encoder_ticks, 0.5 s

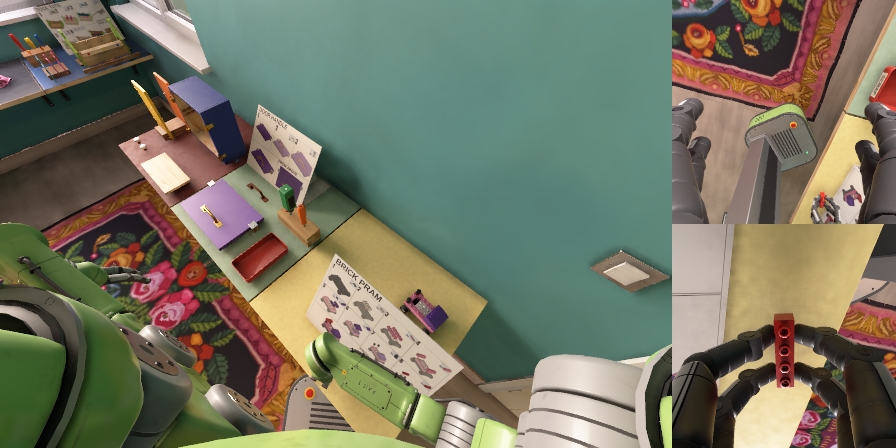R joints -63 -22 22 79 152 94 60, 198 39 38, -1 0 -100, -90 43 1, 8, tips 19 -12 145, 18 13 146, -18 13 146, -18 -12 146. L joints 62 -22 85 47 56 -142 148, 269 552 327, 0 0 -100, 90 -44 0, 126, tips 18 74 147, 18 -74 147, -18 -74 147, -18 74 147. Torso joints 839. Base. Camera 103 8 959, 56 4 -82, 8 -100 0
1329,1794,2297,2946,3780,3116,2732,8,19,-12,145,18,13,146,-18,13,146,-18,-12,146,2753,1792,3016,2588,2683,428,3729,126,18,74,147,18,-74,147,-18,-74,147,-18,74,147,839,0,0,2048

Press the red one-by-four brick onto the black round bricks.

1400,1666,2438,3121,3656,3375,2718,0,19,21,124,18,-33,111,-18,-32,112,-18,32,113,2753,1792,3016,2588,2683,428,3729,126,18,74,147,18,-74,147,-18,-74,147,-18,74,147,839,0,0,2048
